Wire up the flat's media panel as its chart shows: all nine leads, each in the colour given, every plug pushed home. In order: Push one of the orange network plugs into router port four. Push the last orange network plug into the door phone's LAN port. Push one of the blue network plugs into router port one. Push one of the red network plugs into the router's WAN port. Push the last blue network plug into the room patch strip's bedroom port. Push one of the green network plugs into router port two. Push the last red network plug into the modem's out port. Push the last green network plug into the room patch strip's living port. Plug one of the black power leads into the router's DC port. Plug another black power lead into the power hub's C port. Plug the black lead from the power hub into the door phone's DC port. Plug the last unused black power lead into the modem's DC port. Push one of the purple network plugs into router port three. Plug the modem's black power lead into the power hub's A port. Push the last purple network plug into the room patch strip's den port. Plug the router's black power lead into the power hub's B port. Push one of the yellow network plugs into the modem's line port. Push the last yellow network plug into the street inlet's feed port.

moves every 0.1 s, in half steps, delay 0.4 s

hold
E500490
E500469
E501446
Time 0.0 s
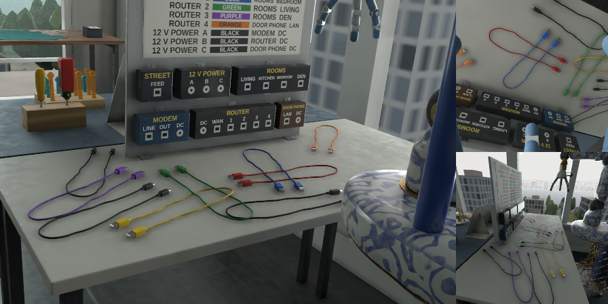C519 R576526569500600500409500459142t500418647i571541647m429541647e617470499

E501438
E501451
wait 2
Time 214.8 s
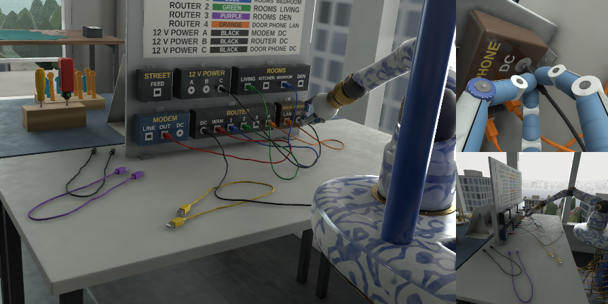C519 R571608669456562565536578449002t500497643i511505646m489505646e626531561

hold
R490504514
hold
hold
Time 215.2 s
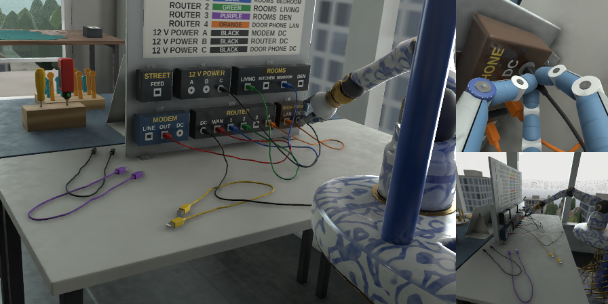C519 R570608670456562565536578449002t500498642i511506646m489506646e625532562

R497504503500500500500t500510494i479488486m522488486
R501504496t500503499i493496497m507496497
R501502496t500500499i500501500m500501500
R501502496t500499499i500502500m499502500
R501502496t500499499i501502500
R505498491t500499499i501502499m499502499
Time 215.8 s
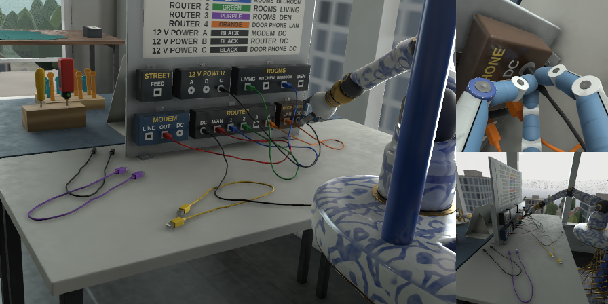C519 R570608670456563565536578449002t500498642i511505646m488505646e624532562

R513486477t500492501i504504499m495504500
R524470461t500485503i507506499m493505500
R539456441500502500500t500486503i506504500m495504500
R549450421500506500500t500491503i503502501
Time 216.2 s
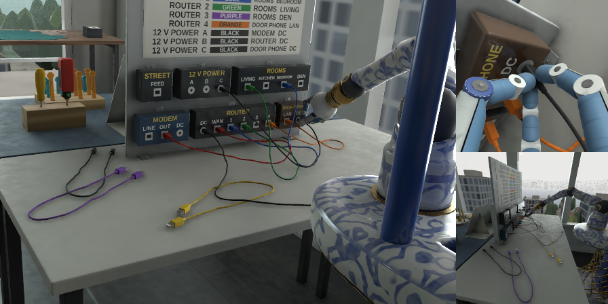C519 R571608669456563565536578449007t500495643i514506647m486506647e625531562

R548458408498508499500
R540470401496512499500t500498501
R510482397496516499500e486414442
R476492391496518499500t500499500m500500501e449414454
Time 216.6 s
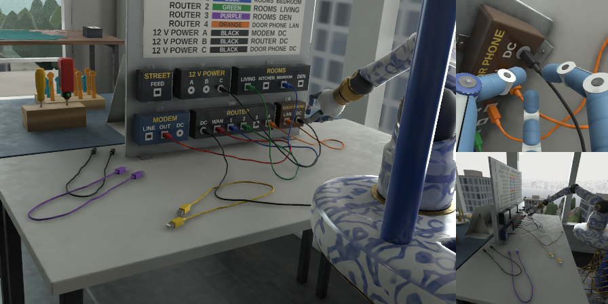C519 R576603661457562565535578449025t500482645i519511646m481510646e632522555

R452500394496520499500e420422468
R440504399494520498500e403432475
R435506403494522498500e396444479
R431506404494524498500
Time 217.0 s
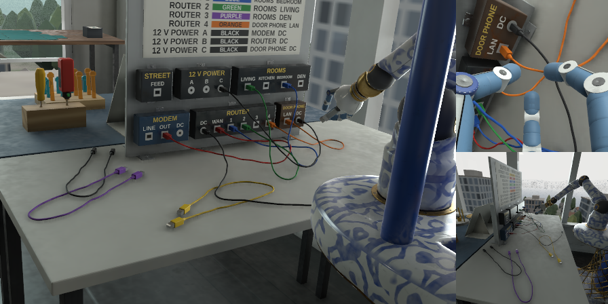C519 R584596639464563569530578445029t500478647i520511647m480511646e636504541

R430506404494526498500
R430506404494526498500
R430506404496526499500
R432506405496528499500
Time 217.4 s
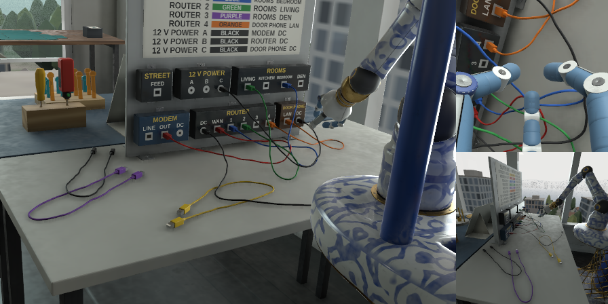C519 R572596616475565572521576439029t500478647i520511647m480511647e617489535

R431506402494526498500
R429506402494526498500
R430506404496524499500
R430506406496524499500
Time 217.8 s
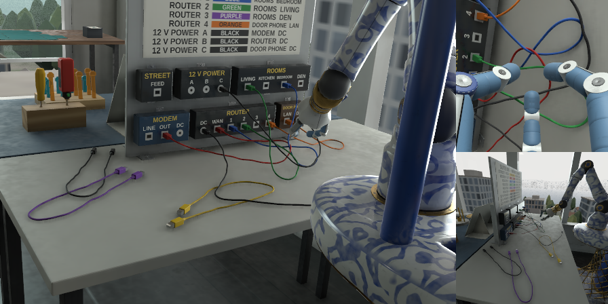C519 R558597595489566574509575434029t500478647i520511647m480511647e598483531

R429506404496522499500
R429506404496520499500e424532502
R429506404496520499500e425536501
R432506407496518501500e423536492
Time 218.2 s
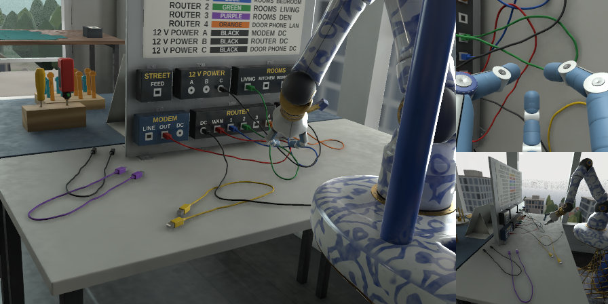C519 R543598574503568573496573432029t500478647i520511647m480511647e581484529

R440506415498512501500e433534486
R450504429498508499500
R463504449
R474502467
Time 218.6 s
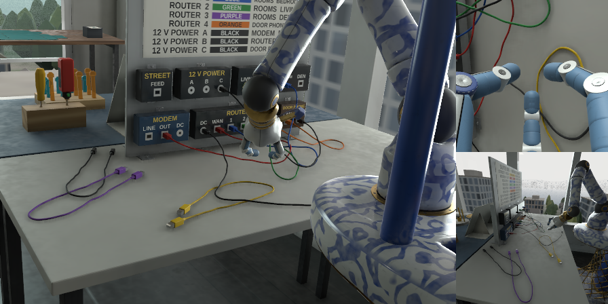C519 R528599553515570570485572432029t500478647i520511647m480511647e564491529

R488500484
hold
hold
hold
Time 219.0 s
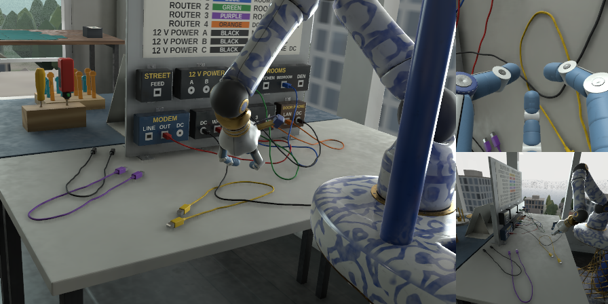C519 R517601537520571568480571432029t500478647i520511647m480511647e552497526

B501503500
B506511500
B512521501
B517532501
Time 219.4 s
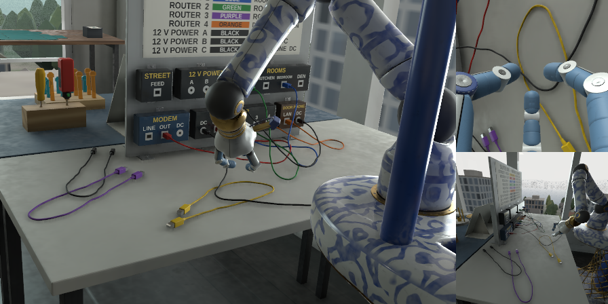C519 R516601535520571568480571432029t500478647i520511647m480511647e550498525

B521541501
B525548501
B527552501
B528554501
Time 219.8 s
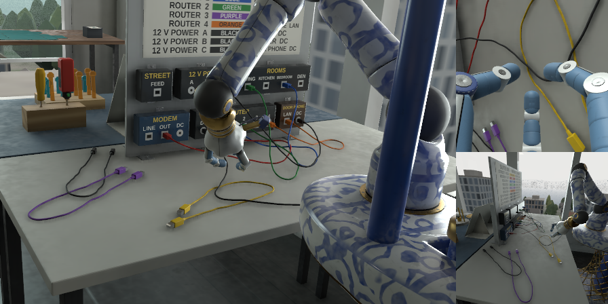C519 R508601536519571568480570432029t500478647i520511647m480511647e545498525

B528554501
B526551501
B523545501
B519537501
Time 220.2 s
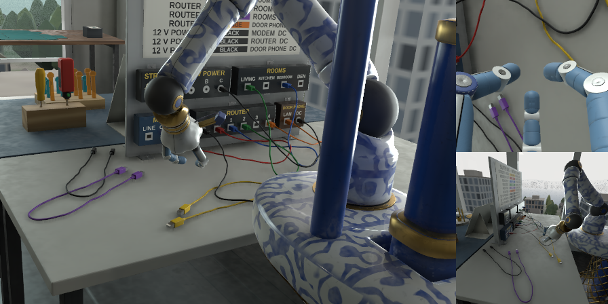C519 R483601536519571568481570432029t500478647i520511647m480511647e521498526

B514527501
B509515501
hold
hold
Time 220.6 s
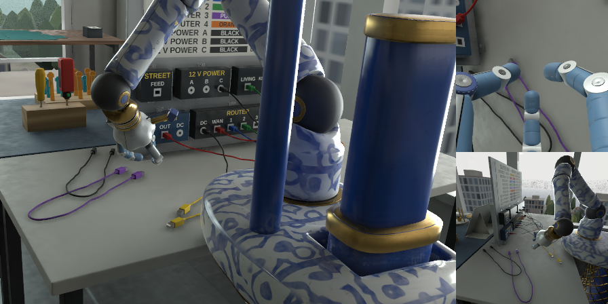C519 R459601537519571568481571432029t500478647i520511647m480511647e496498526

hold
hold
R500500500
hold
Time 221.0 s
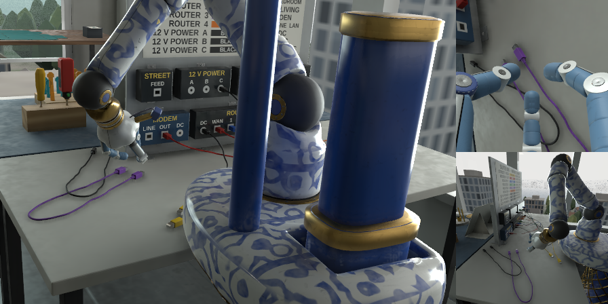C519 R453601537519571568481570432029t500478647i520511647m480511647e487498527

hold
R488500519
R474500544
R460502567
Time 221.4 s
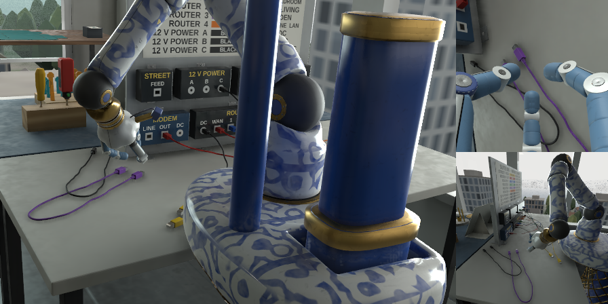C519 R453601537519571568481571432029t500478647i520511647m480511647e487498527

R449502583
R445502590e496530532
R444502594e494536534
R444504594
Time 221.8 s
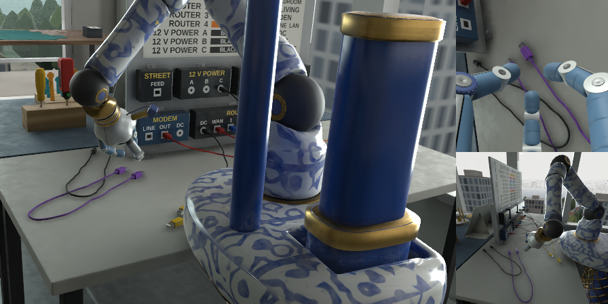C519 R449601543519571568481570432029t500478647i520511647m480511647e487499528

R444504594502500501500
R444504592
R444506592501500503500
R448512593
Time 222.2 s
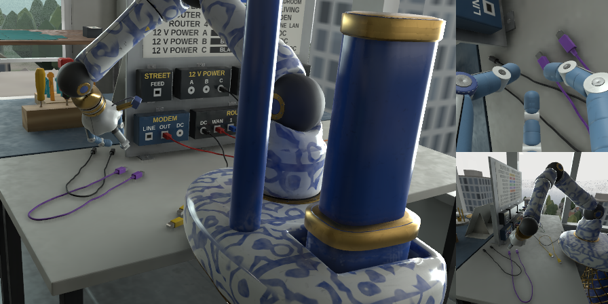C519 R436601563520571568481570432029t500478647i520511647m480511647e486505535

R453522590
R467538572
R487550548
R497546529
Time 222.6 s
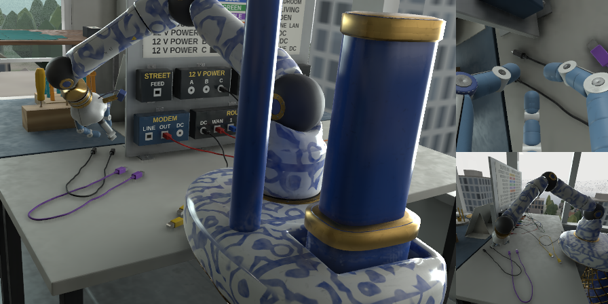C519 R424603584521571567480570432029t500478647i520511647m480511647e482516539

R502534515
R500516506
hold
R500500500500500500500
